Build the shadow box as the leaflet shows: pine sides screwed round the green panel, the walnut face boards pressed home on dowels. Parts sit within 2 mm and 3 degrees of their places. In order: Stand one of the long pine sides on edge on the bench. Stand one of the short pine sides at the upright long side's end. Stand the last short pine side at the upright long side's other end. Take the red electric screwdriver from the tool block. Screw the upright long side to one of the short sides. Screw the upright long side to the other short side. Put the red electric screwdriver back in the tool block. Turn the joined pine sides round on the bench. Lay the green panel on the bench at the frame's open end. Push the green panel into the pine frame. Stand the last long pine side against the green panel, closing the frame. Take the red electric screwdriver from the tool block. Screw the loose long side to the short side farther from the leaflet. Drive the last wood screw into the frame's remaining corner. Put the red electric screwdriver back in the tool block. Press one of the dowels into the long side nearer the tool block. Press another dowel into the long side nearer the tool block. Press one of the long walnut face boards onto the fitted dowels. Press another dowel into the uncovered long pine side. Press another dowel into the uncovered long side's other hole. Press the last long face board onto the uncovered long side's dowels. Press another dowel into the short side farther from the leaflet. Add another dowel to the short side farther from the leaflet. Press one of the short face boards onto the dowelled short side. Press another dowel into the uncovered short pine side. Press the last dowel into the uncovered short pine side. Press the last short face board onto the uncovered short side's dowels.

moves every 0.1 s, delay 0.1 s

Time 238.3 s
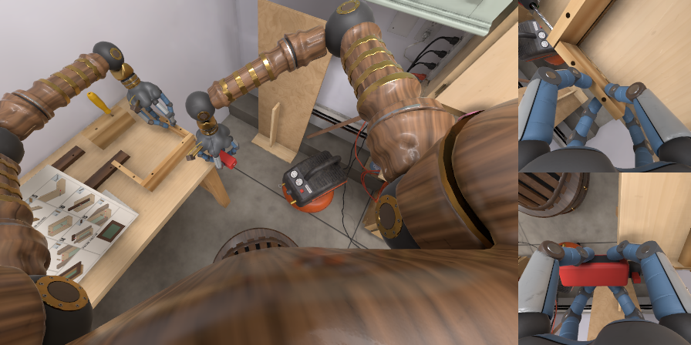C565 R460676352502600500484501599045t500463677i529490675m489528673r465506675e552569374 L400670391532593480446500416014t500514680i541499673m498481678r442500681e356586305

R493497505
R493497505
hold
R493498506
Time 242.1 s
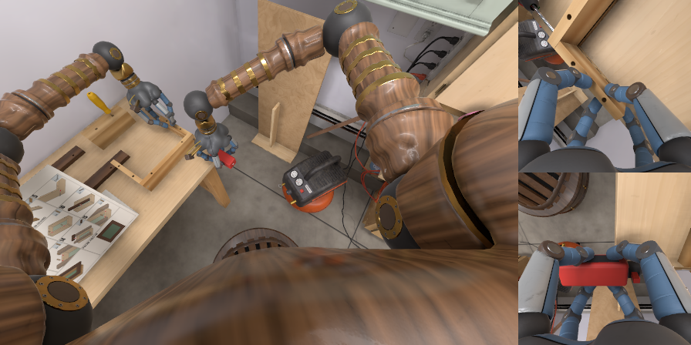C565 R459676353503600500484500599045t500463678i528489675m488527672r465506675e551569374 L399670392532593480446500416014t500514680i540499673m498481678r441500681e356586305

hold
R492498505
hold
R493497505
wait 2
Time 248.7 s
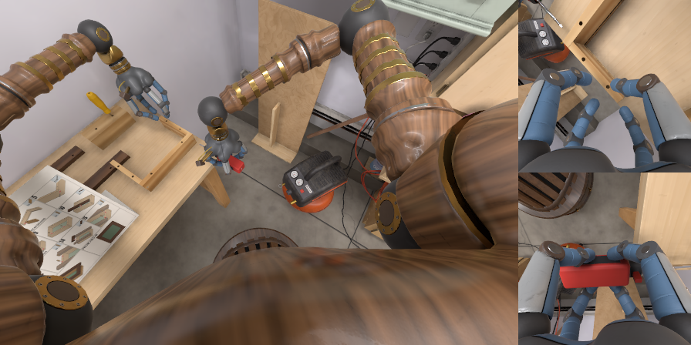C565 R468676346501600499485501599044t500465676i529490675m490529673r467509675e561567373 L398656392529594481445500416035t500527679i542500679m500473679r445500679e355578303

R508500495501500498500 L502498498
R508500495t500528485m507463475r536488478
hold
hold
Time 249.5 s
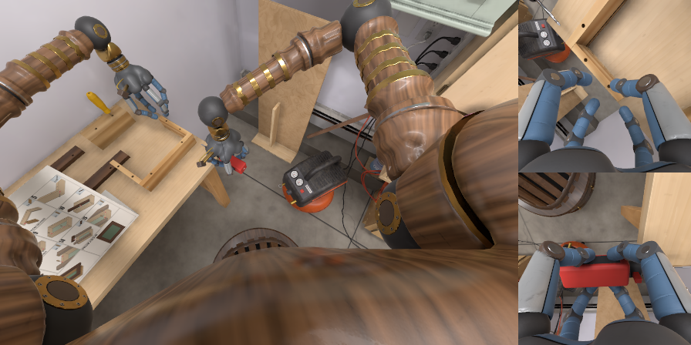C565 R470672344502600500485500599044t500465676i529490675m490529673r467509675e561565373 L398652392529594481445500416032t500526679i540500679m500474679r447500679e355577303

R479457500494507506500 L497453489502500503500t500499500i487500500r513500500e491473493
R470461500492509508500 L493452483503500505500i494500500r513500500e487471487
R465468500490510510500 L490455477504500506500i494500499r513500499e484472481
R463471500489511511500 L487458473504500507500i496500499r513500499e483472475
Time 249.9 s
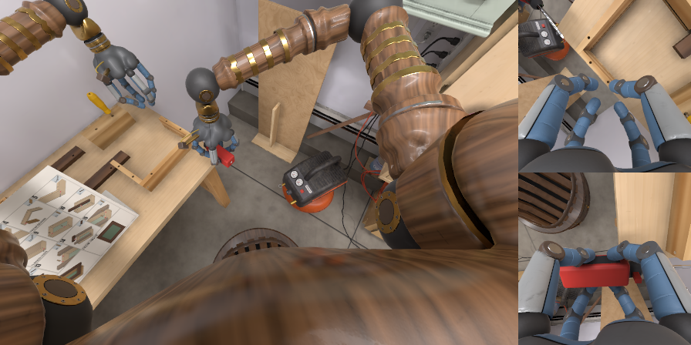C565 R457654344490599488497511599044t500465676i529490675m490529673r467509675e564561373 L395630385522597486446500416029t500524679i527500679m500476679r465500679e347562295

R463470501490512511500 L485459470505500508500t500498499i496500499m500503499r503500499e483470472
R464469502490512511500 L484462467505501508500t500492496i488500495m500512495r508500496
R465467502490511511500 L484464466504501508500t500501500i499500500m501500500r504500500
R467466504490511511500t501527485i465512475m507463474r537487477 L482468464503500507500t500503501r502500501
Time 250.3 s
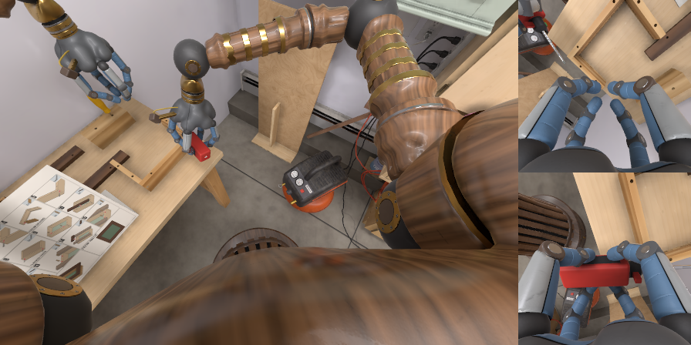C565 R442641345474594478510525596044t500465676i529490675m489529673r467509675e564564373 L388615373511599494445501416018t500519677i519500676m500482676r474500677e340552283

R468465506489511511500 L480472461503500506500m500494503r501500502e487481464
R469463507489511511500 L479477459502500504500r502500501e487483459
R470461507489511511500 L478482457502500503500
R472459508489511511500 L476487456501500502500
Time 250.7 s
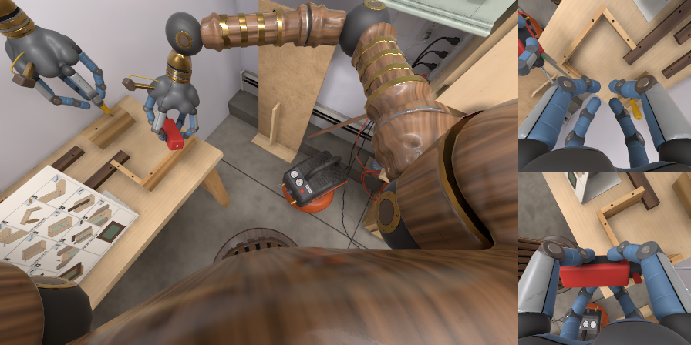C565 R426626348455584469521543588044t500465676i528491674m489529673r467508675e563568373 L378604357502600499445501416028t500524679i523500678m500476679r475500679e333543265

R473457510489511511500 L476491455500500502500
R474457511489510511500 L476495455e493498454
R475457512489510511500 L476497455
R475458512489510511500 L476499454
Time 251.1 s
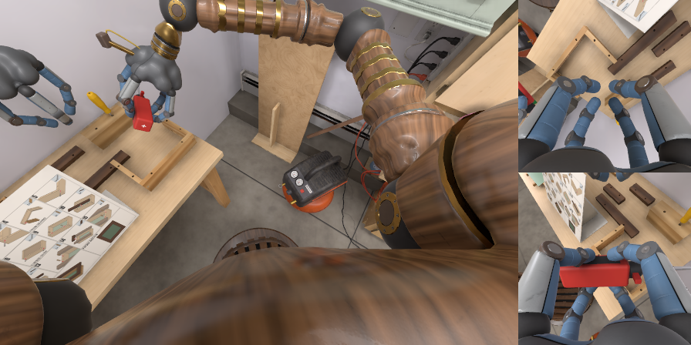C565 R413607353437570465526561575044t500465676i528491674m489529673r467508675e561572373 L367601337500600501445500416028t500524679i523500678m500476679r476500679e329541243

R475459511489510511500 L476500454
R475463509488510511500 L476499455e502504454
R475467507487510511500t501527486i465511476 L476498455e504504452
R475471505487509510500 L476499455e506507452
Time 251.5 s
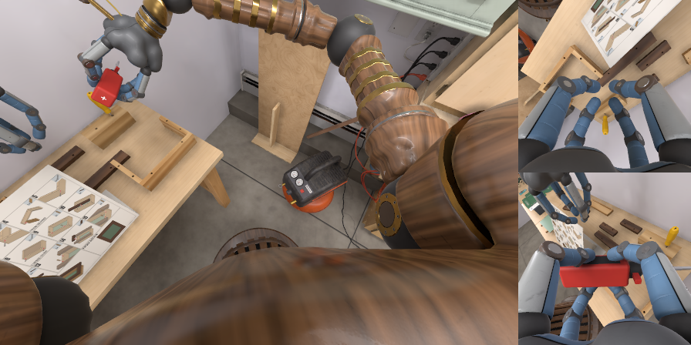C565 R399588358421550464525579556044t500465676i528491674m489529673r467508675e556576373 L354601315500600501445501416028t500524679i523500678m500476679r476500679e329544214

R474476504487509510500t501527486m507462473 L477499456e508508456
R474483501486508510500 L481499462e508507464
R475489499485508509500 L485499472e507504474
R475494497485508509500 L493499485
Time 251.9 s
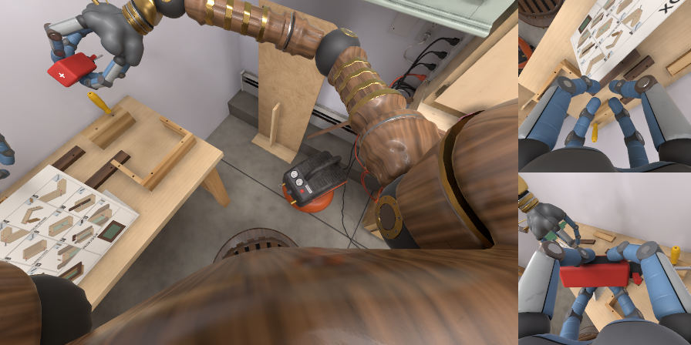C565 R387579360411531466519592534044t500465677i528491674m489529673r467508675e550584372 L345601299500600501445501416028t500524679i523500678m500476679r476500679e333547196

R475499497485508508500 L499499495
R476502498485508507500
R477505499485509507500
R478507499484509506500
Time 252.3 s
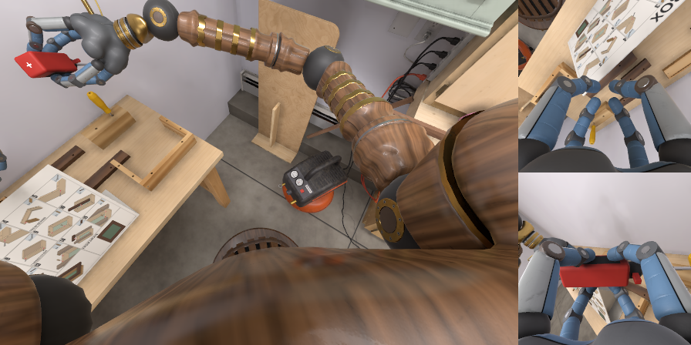C565 R376579360406516471512598513044t500465677i528491674m489529673r467508675e545591370 L344601298500600500445500416028t500524679i523500678m500476679r476500679e334547195

R480509500485509505500
R481513501485509504500
R481514503485510504500t501526486r537487477
R481515504486510503500
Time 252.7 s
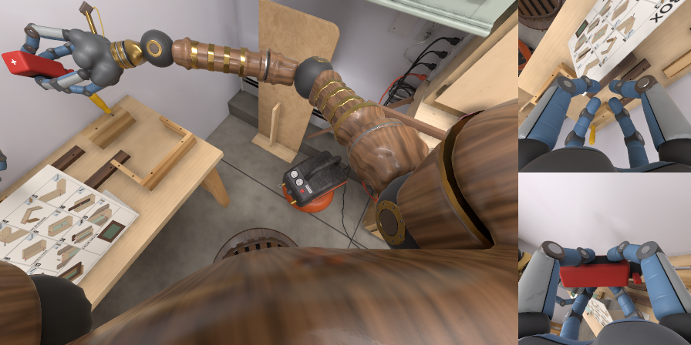C565 R365585362401502484504599484044t500465676i528491674m489529673r467508675e538595367 L344601298500600500445500416028t500524679i523500678m500476679r476500679e334547196

R482514503487509502500e483459508
R481515506487509502500e476452506
R478517510486511501500e469459501
R475518511486512501500
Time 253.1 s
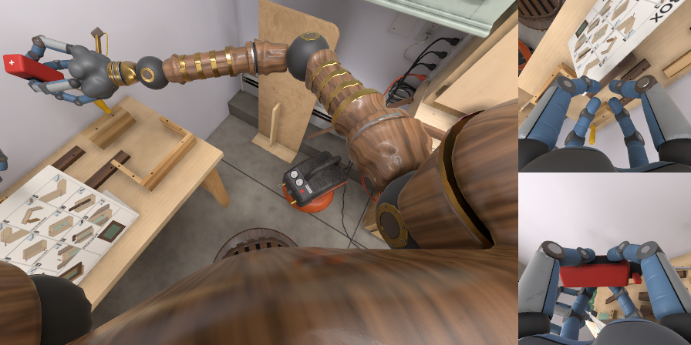C565 R357591365400496496498594466044t500465676i528491674m489529673r467508675e533583370 L344601298500600500445500416028t500524679i523500678m500476679r476500679e334547195

R473520514487513500500
R472519514487513500500t501526487m507462472
R472520513487513500500
R473520512488514501500
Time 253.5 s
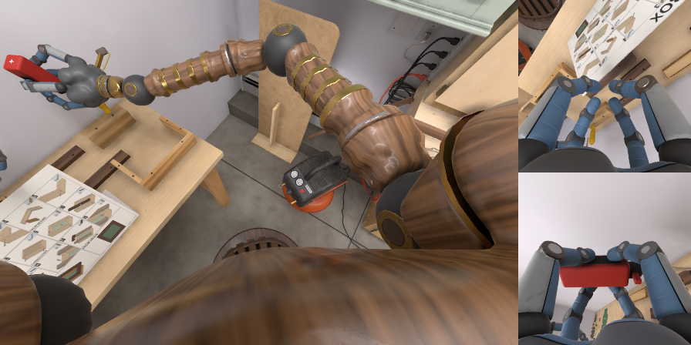C565 R343601374402497518487583446044t500465677i528491674m489528673r467508675e513577365 L344601298500600500445500416028t500524679i523500678m500476679r476500679e334546196

R475520510488514501500
R478523508488514502500
R480525507488515503500e461520473
R484530505490513503500e465523472
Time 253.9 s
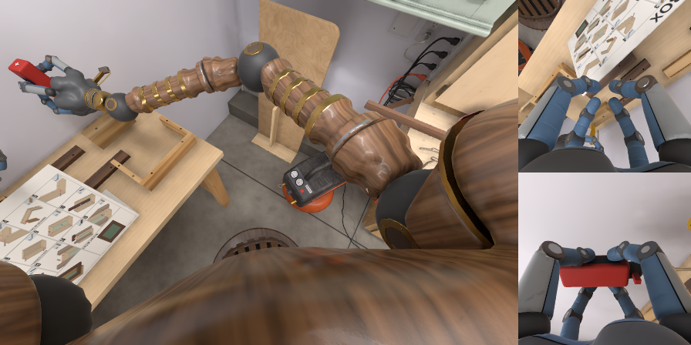C565 R332612379408499539472571436044t500465677i528491674m488528673r467508675e498583355 L344601298500600500445500416028t500524679i523500678m500476679r476500679e334546196

R489533502494509502500e473525474
R495532500497505501500e482524479
R499524499e489518485
R501514499
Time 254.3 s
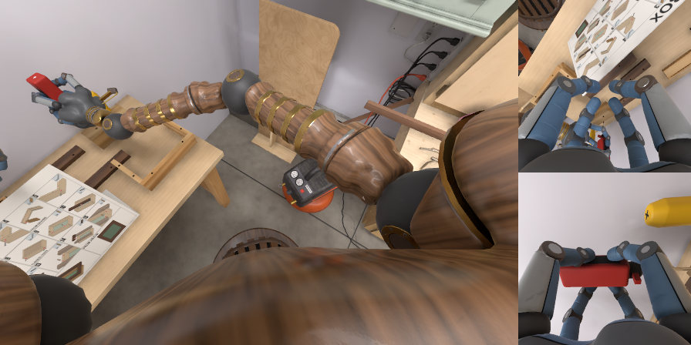C565 R329626381412499547465566434044t500465677i528491674m488528673r467508675e491593348 L345601298500600500445500416028t500524679i523500678m500476679r476500679e334546196

hold
R502499498
hold
hold
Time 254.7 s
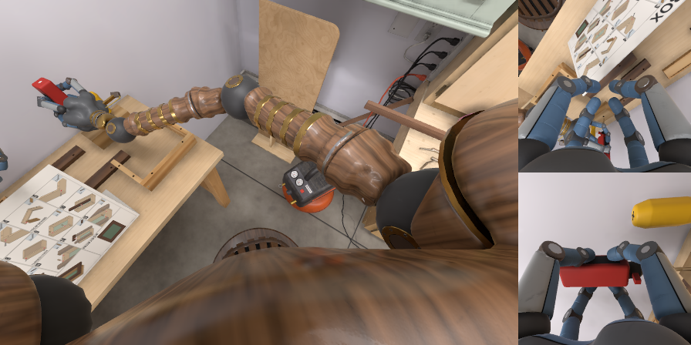C565 R329627381412499547465567434044t500465677i528491674m488528673r467508675e491594347 L344601298500600500445500416028t500524679i523500678m500476679r476500679e334547196

hold
hold
R502497498
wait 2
Rt501526487r537487477
R502500500t501526487
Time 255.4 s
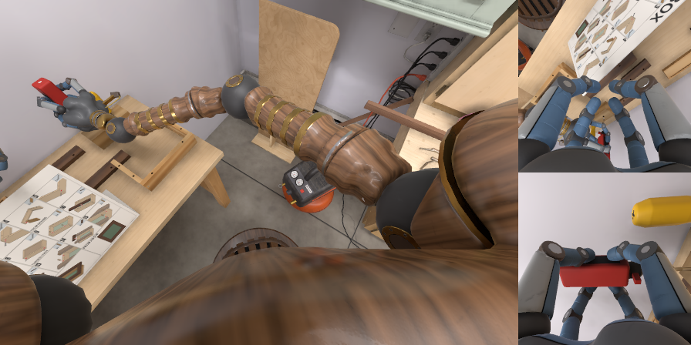C565 R329627381412500547465567434044t500464677i528491674m488528673r467508675e491594347 L344601298500600500445500416028t500524679i523500678m500476679r476500679e334547196

R502502501502500501500t501526486
R502504501t501526486
R502505501t501526486
R502505500t501526487
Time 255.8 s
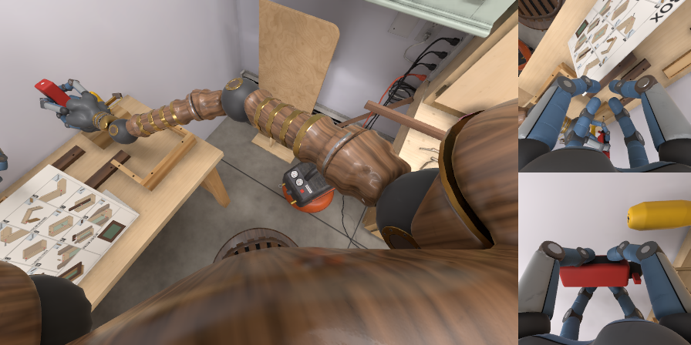C565 R329629382412498547464567435044t500464677i528491674m488528673r467508675e491595346 L344601298500600500445500416028t500524679i523500678m500476679r476500679e334547196

R502507499t501526487i465510476
R502512499t501526486
R502516499t501526486
R502521498t501526486
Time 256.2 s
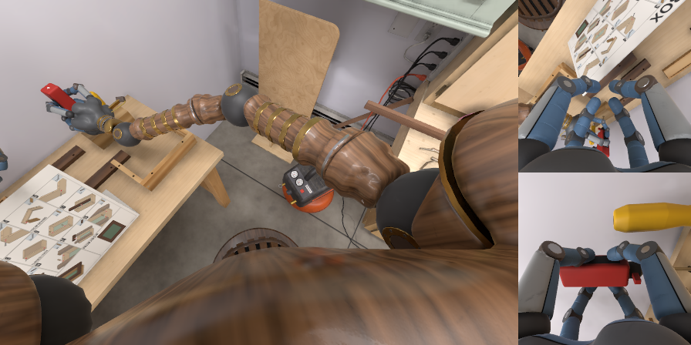C565 R329634382412498547464567435044t500464677i528490674m488528673r467508675e490598345 L344601298500600500445500416028t500524679i523500678m500476679r476500679e334547196

R502522499501500500500t501526487
R502520499t501526487
R502515499t501526486
R502510499t501526486
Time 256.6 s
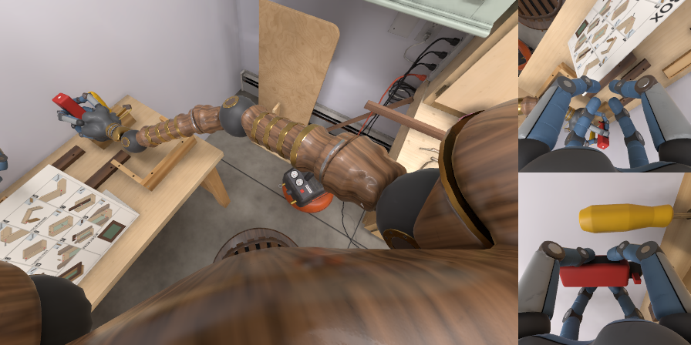C565 R329644382412498547465568436044t500464677i528490674m488528673r467508675e488604340 L344601298500600500445500416028t500524679i523500678m500476679r476500679e334547196

R502505499t501526487
Rt501526487
Rt501526487m507462472
Rt501526487
Rt501526487
Rt501520491i472508483m505470481r530494484
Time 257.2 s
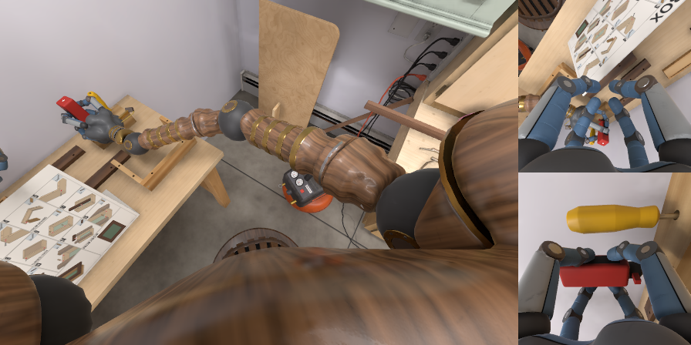C565 R329647382412498547464568436044t500464677i528490674m488528673r466508675e487606339 L344601298500600500445500416028t500524679i523500678m500476679r476500679e334547196

Rt500507497i490503495m502489495r511496496
Rt500499500i501500500m500500501r500499500
Rt500499500m500501500r499500500
Rt500499500i501501500m500501500r499499500
Rt500498500i502501500m501501499r499499499
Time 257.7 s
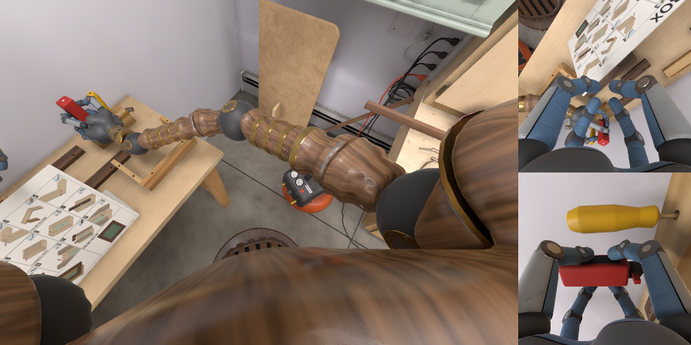C565 R329647382412498547465568436049t500462677i531490675m488531674r464509676e487606339 L344601298500600500445500416028t500524679i523500678m500476679r476500679e334547196

Rt500494500i508502501m503507501r494497500
Rt500485501i521505503m505518504r484495502
R501499499t500486501i520508503m510521505r482493503
Rt500493501i513507502m508514503r490495502
Rr497497501
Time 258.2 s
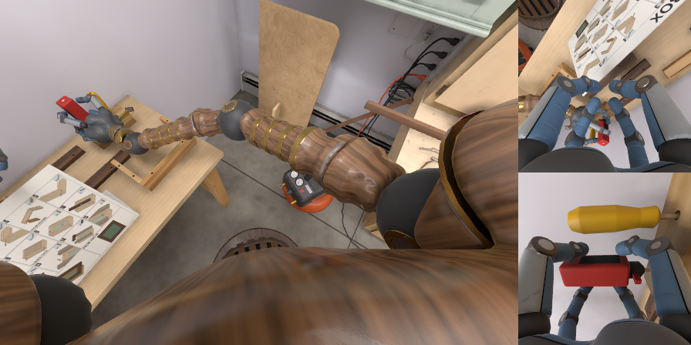C565 R329647382412498547464568436082t500447678i550497678m496549678r448502678e487606339 L344601298500600500445500416028t500524679i523500678m500476679r476500679e334547196

Rm502502501
R503499498
R507499496r500499500e501499502
R513498493i501501500m501500500e508498508
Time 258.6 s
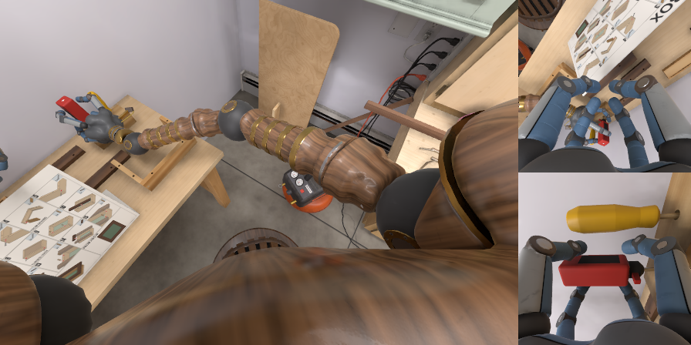C565 R330647381412498547465568436086t500447679i552499678m499553679r447501679e488606340 L344601298500600500445500416028t500524679i523500678m500476679r476500679e334547196

R523498489
R531499485
R535499482
R533499482
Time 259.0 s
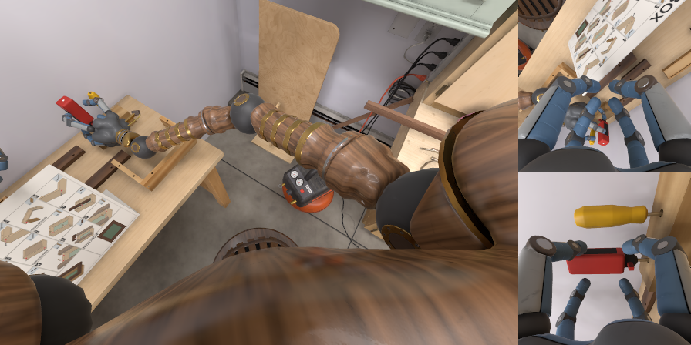C565 R338647377412498547465568436086t500448679i553500678m500553679r447500679e497607346 L344601298500600500445500416028t500524679i523500678m500476679r476500679e334547196

R521499489
hold
hold
R500500498
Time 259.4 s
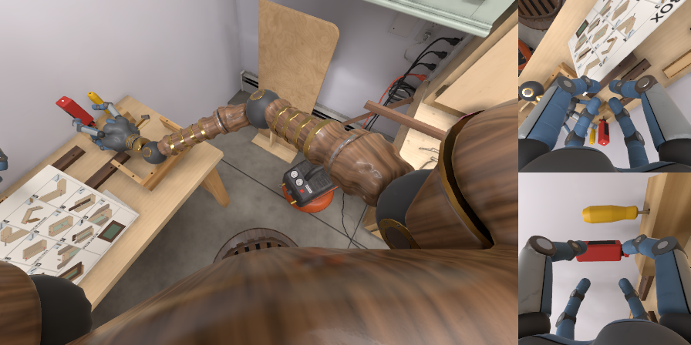C565 R347647372412498547464568436086t500448679i553500678m500553679r447500679e505608351 L344601298500600500445500416028t500524679i523500678m500476679r476500679e333547196

hold
hold
R508486497t500505500i495500500m500494500r505500500e504491507 Lt500506501i506500501m500494500r494500500
R514474493501499500500t500511500i490500500m500489500r511500500 Lt500511501i512500501m500489500r489500500
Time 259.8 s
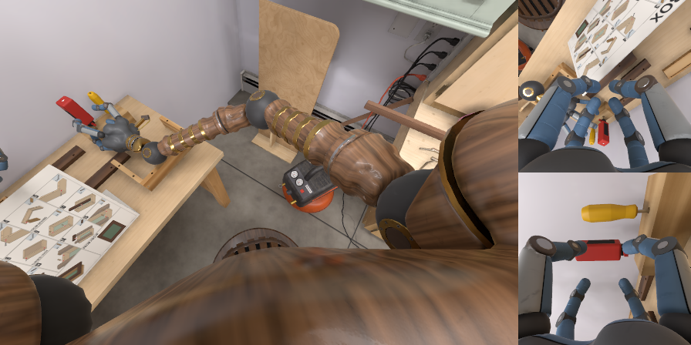C565 R347647372412498547465568436085t500448679i553500678m500553679r447500679e506607352 L344601298500600500445500416029t500524679i523500678m500476679r476500679e334547196

R516463492504496499500t500512500i489500500m500488500r511500500 Lt500511500i511500500m500489500r489500500
R514459492507492497500t500505500i489500500m500494500r510500500
R508464496509489496500t500505500i496500500m500495500r505500500e515466520
R503472499511487496500t500503500i496500500m500496500r504500500e510469515
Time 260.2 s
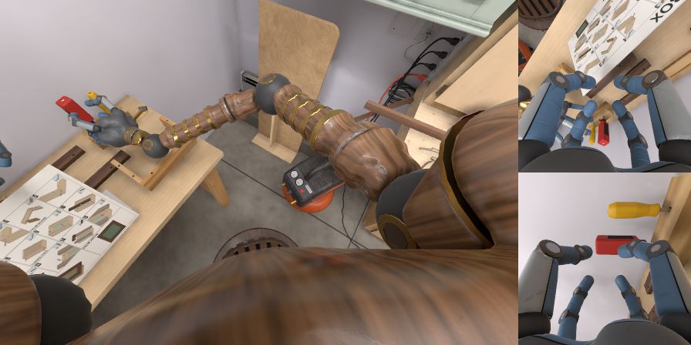C565 R353631369408498539472573438063t500459679i540500678m500541679r460500679e514595361 L344601298500600500445500416052t500536679i535500679m500465679r465500679e334547196

R502478501512486495500t500508497i491500497m500488496r510500496e510471513
R504482501512486494500t500501500i499500500m500498500r501500500e509474511
R506485502512487493500i501500501e511475510
R510488503513488492500e512476509
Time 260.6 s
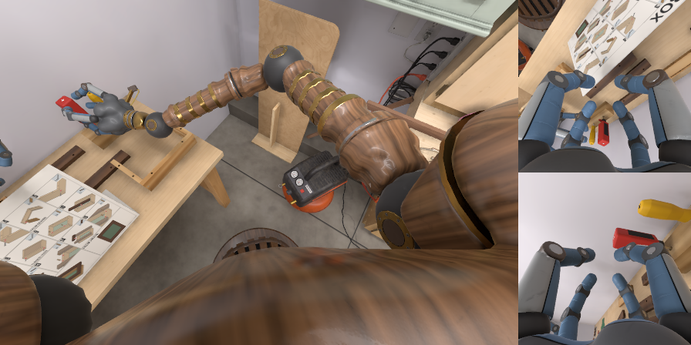C565 R353623368402501520490585449051t500464678i536500678m500535678r465500677e520583366 L344601298500600500445500416053t500536679i535500679m500464679r464500679e334547196

R514490504513488492500e515476509
R517489505513489492500m500501500e516480508
R523488507513490492500
R529484508514490492500
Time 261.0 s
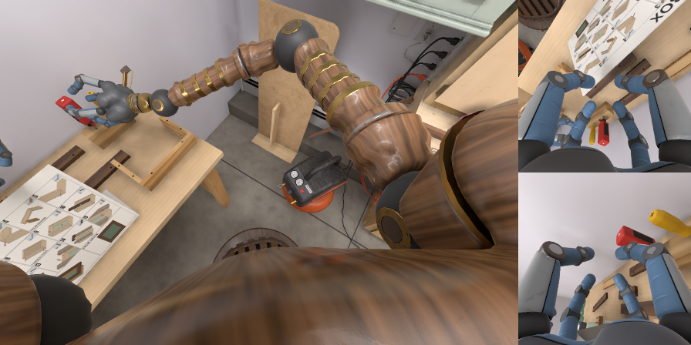C565 R359620370401511505508594466055t500463679i538500679m500537679r462500679e528572370 L344601298500600500445500416053t500536679i535500679m500464679r464500679e334547196

R535481510514491492500
R540479511515491493500 L503499500
R544477511515491494500 L512500506500502500500
R547476513515492494500 L522501515500505500500
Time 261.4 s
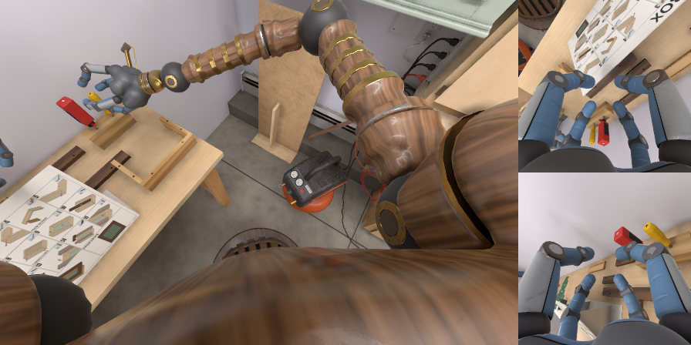C565 R372614374402521496521597487055t500463679i538500679m500538679r462500679e541567373 L344602298500600500445500416053t500536679i535500679m500464679r464500679e334547196

R548477512516492494500 L532502523500508501500
R548479510516492494500 L538502527500510500500e491496538
R549481509515492493500 L540502528500510500500
R550482507515492493500 L540502528501510500500
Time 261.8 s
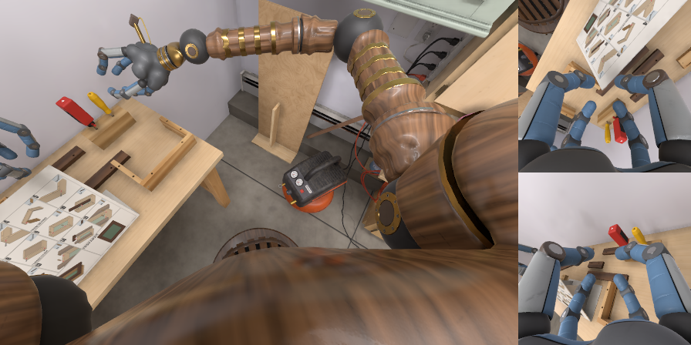C565 R393605379406532492531594513055t500463679i538500679m500538679r462500679e563572373 L357603307500600499436500423053t500536679i535500679m500464679r464500679e330546208

R551483506515492493500 L540503528501510500500e494501546
R551485506514492492500 L540504528500510500500e496499549
R551488504514492491500 L540506528500511499500e498501549
R551490502514492491500 L540509528501511499500e501503550
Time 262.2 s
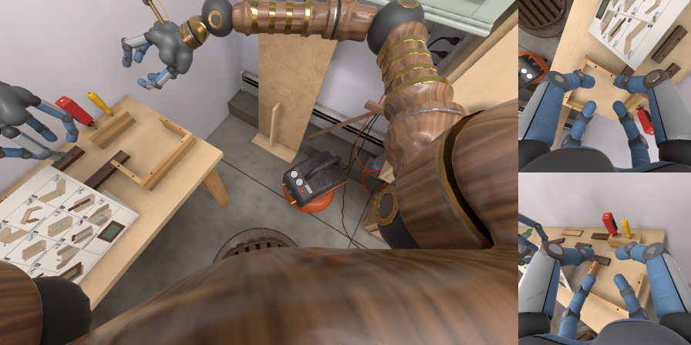C565 R418599383412547491540582540055t500463679i538500679m500538679r462500679e585563370 L376604322499600499424499435053t500536679i535500679m500464679r464500679e328544233

R550492498513491490500 L539512527501511500500e503506551
R549494494512491489500 L538515526500512500500e504510550
R547498489510490488500 L535522525500512499500e506513547
R544502485508489487500 L533527523501512499500
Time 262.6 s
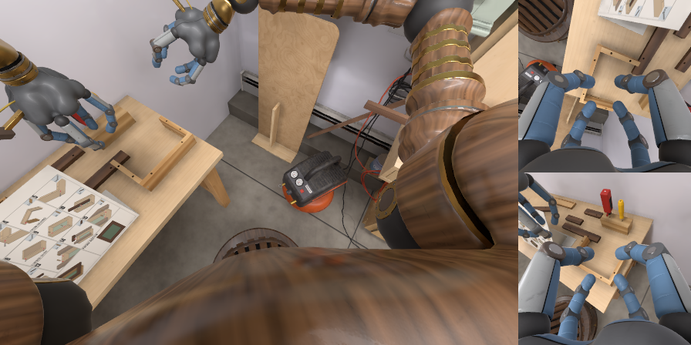C565 R437597383421560492545567559055t500463679i538500679m500538679r462500679e595556366 L390610332499600499415499448053t500536679i535500679m500464679r464500679e329546249

R542504482506489486500 L528533519501512500500
R540506479505490485500 L523538515501512500500
R541505479505490485500 L519541513501511500500e506524524
R542504482506490485500e509475491 L516543511501511500500e507524521
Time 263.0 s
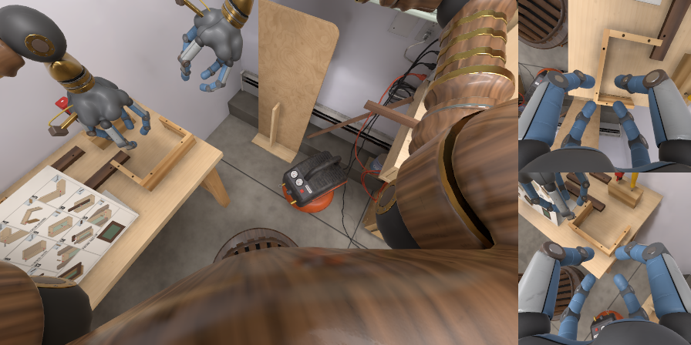C565 R456600375436576488547551572055t500463679i538500679m500538679r462500679e603547362 L403625341500600499406500465053t500536679i535500679m500464679r464500679e332555265

R545503484505490484500e509472490 L513543508501509500500e507526516
R546502485505491484500 L509542505501506500500e506525513
R547502486506491484500 L506542503501503500500e503526506
R546501488506491484500 L503539501501502500500e503525503
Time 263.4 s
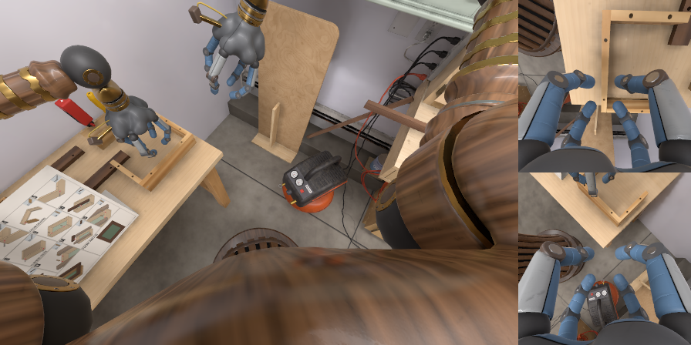C565 R479602368460591489546530583055t500463679i538500679m500538679r462500679e610531354 L409646346500600499402500479053t500536679i535500679m500464679r464500679e335568274

R539500490505493486500 L501533499e503521502
R530500492503495490500 L500525499e502515501
R516500496501497494500 L500513499
R505500498
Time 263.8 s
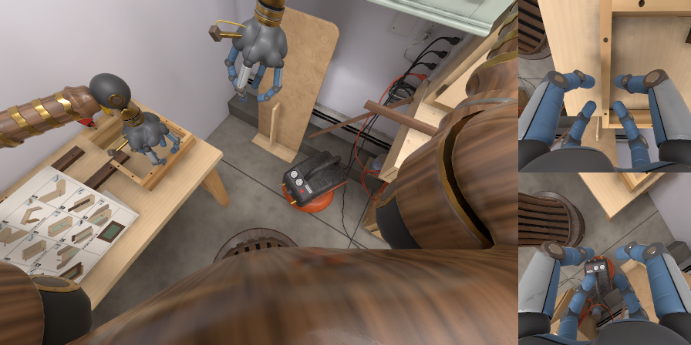C565 R496603365477597493542517589055t500463679i538500679m500538679r462500679e613524350 L409660346500600499402500480053t500536679i535500679m500464679r464500679e336575274

hold
hold
hold
hold
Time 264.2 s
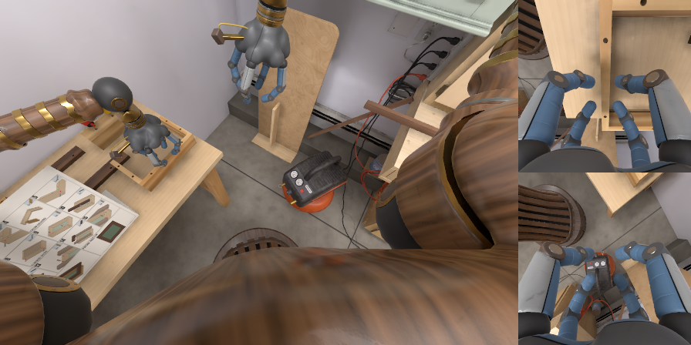C565 R496604365479597492542516589055t500463679i538500679m500538679r462500679e613524350 L409660346500600500402500480053t500536679i535500679m500464679r464500679e335575274

R500500498
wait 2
R500499499
hold
L501501499
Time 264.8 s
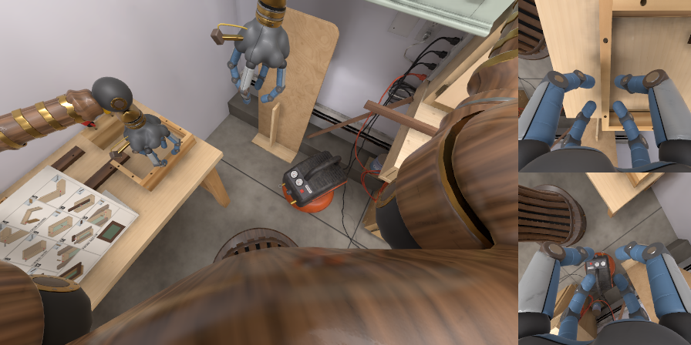C565 R496604364479597492542516589055t500463679i538500679m500538679r462500679e612524350 L409660346500600500402500480053t500536679i535500679m500464679r464500679e335575274

L500507500
L500513500
L500518499
L500519499
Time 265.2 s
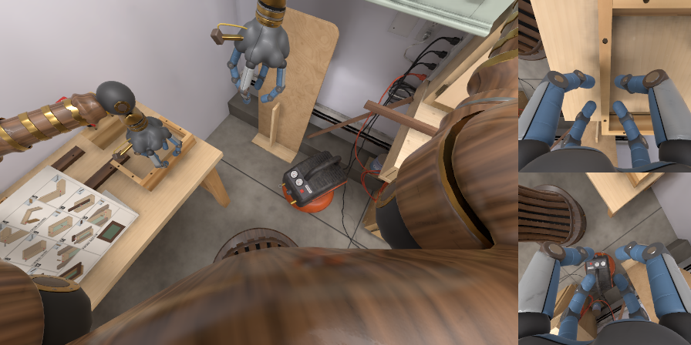C565 R496604364479597492542516589055t500463679i538500679m500538679r462500679e612524350 L409666346500600500402500480053t500536679i535500679m500464679r464500679e336579274

L500516499
L501512499
L501506499
hold
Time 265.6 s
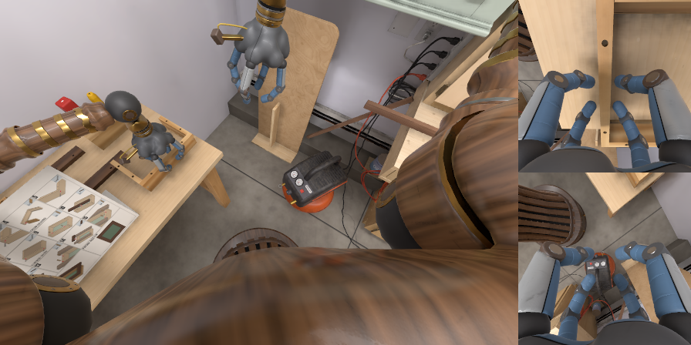C565 R496604364479597492542516589055t500463679i538500679m500538679r462500679e612524350 L409672346500600500402500480053t500536679i535500679m500464679r464500679e337582274

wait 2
Lt500495500i495500500m500506500r505500500
hold
Lt500495500i495500500m500506500r505500500
Lt500495500i495500500m500506500r506500500
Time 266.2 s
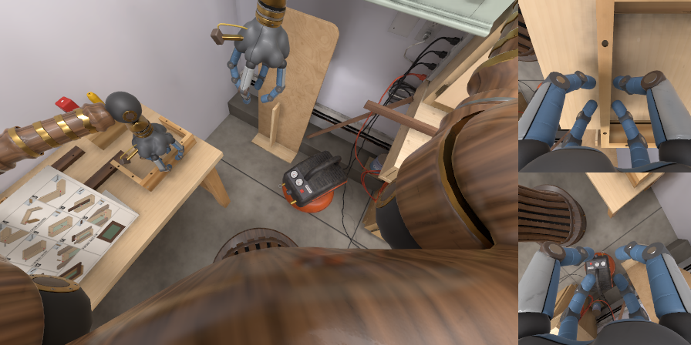C565 R496604364479597492542516589055t500463679i538500679m500538679r462500679e612524350 L409672346500600500402500480045t500532679i532500679m500468679r468500679e337582274

Lt500495500i495500500m500506500r505500500
Lt500495500i495500500m500506500r506500500
Lt500495500i495500500m500506500r506500500
Lt500495500i495500500m500506500r506500500
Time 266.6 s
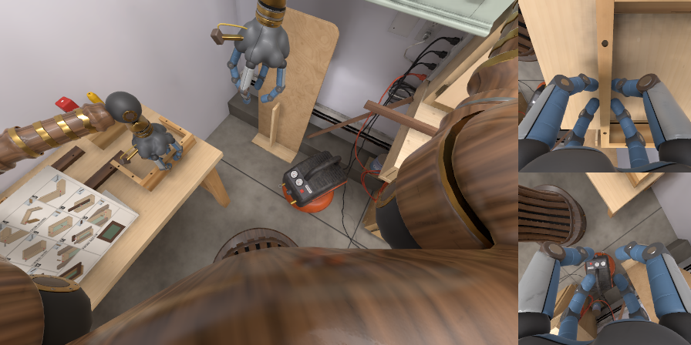C565 R496604364479597492542516589055t500463679i538500679m500538679r462500679e612524350 L409672346500600500402500480032t500526679i527500679m500475680r473500679e337582274

Lt500500499i495500500m500501499r501500499
Lt500494496i491501495m499512494r511500494
Lt500487493i482501489m499521488r520499489
Lt500481490i475501484m499527483r527499484
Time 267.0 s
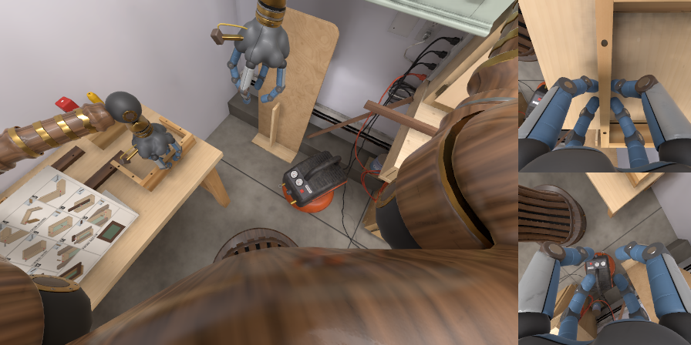C565 R496604364479597492542516589055t500463679i538500679m500538679r462500679e612524350 L409672346500600500402500480026t500524678i522499678m501478679r477501679e337582274

Li478503487m497525485r524497486
Li479506487m493522486r520494488
Li480508488m492522487r518493489
Li480509488r518492489
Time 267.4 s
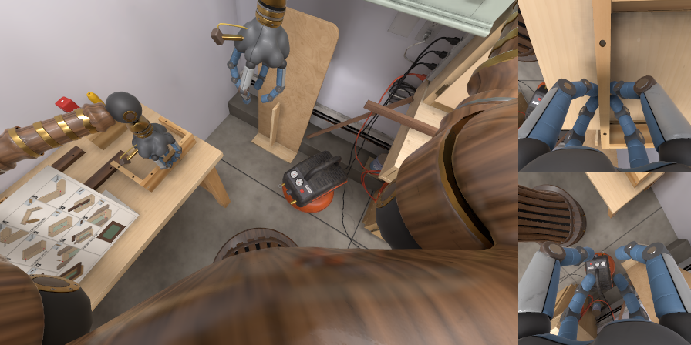C565 R496604364479597492542516589055t500463679i538500679m500538679r462500679e612524350 L409672346500600500402500480020t500521677i519496676m504482677r482504676e337582274

hold
L501497499i480510488m491522487r518491489
L501495499
L501492499i480512488m490522487r518489489
L500489499
